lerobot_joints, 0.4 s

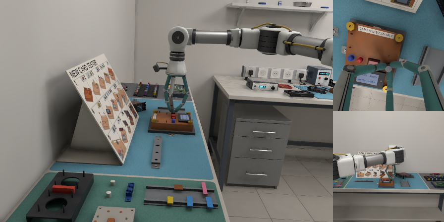R joints 102 55 -101 62 -84 88 -77, 640 -435 58, 0 0 -100, -12 -99 0, 11, tips 0 -12 198, 12 3 199, -7 8 199. Torso joints 296. Base. Camera 486 633 398, 16 -94 -31, -98 -19 6
{"j1.pos": 102.4, "j2.pos": 55.3, "j3.pos": -101.0, "j4.pos": 61.7, "j5.pos": -84.1, "j6.pos": 88.1, "j7.pos": -77.0, "grip.pos": 6, "thumb_x.pos": 0.0, "thumb_y.pos": -11.8, "thumb_z.pos": 198.5, "index_x.pos": 11.6, "index_y.pos": 3.4, "index_z.pos": 199.1, "middle_x.pos": -7.4, "middle_y.pos": 8.2, "middle_z.pos": 198.7, "t1.pos": 296.5, "forward.pos": 0.0, "left.pos": 0.0, "turn_left.pos": 0.0}

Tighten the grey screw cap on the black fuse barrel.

{"j1.pos": 102.3, "j2.pos": 55.5, "j3.pos": -100.9, "j4.pos": 62.0, "j5.pos": -84.4, "j6.pos": 87.9, "j7.pos": -22.7, "grip.pos": 0, "thumb_x.pos": 0.0, "thumb_y.pos": -3.2, "thumb_z.pos": 195.6, "index_x.pos": -8.0, "index_y.pos": 1.4, "index_z.pos": 192.3, "middle_x.pos": 2.1, "middle_y.pos": -6.5, "middle_z.pos": 192.6, "t1.pos": 296.4, "forward.pos": 0.0, "left.pos": -0.2, "turn_left.pos": 0.0}
